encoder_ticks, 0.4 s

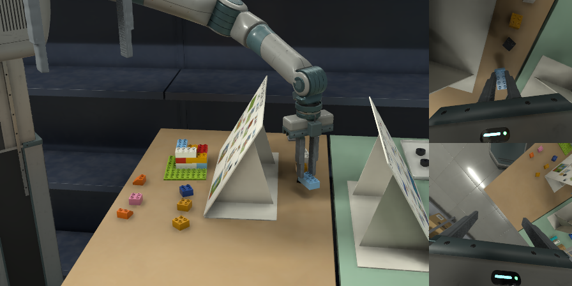R joints 111 5 -97 57 -70 97 -129, 714 -5 1376, 0 0 -100, 0 100 0, 128. L joints 37 65 -55 68 76 -69 -14, 528 658 898, 0 1 -100, 23 97 1, 25. Torso joints 924. Base. Camera 1545 -322 1604, -76 51 -40, 56 83 -2
3305,2110,942,2691,1249,3151,581,128,2475,2786,1419,2821,2910,1264,1887,25,924,0,0,2048

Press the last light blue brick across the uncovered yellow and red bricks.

3304,2110,942,2690,1248,3150,580,128,2504,2926,1434,3001,2972,1185,1894,0,924,0,0,2048
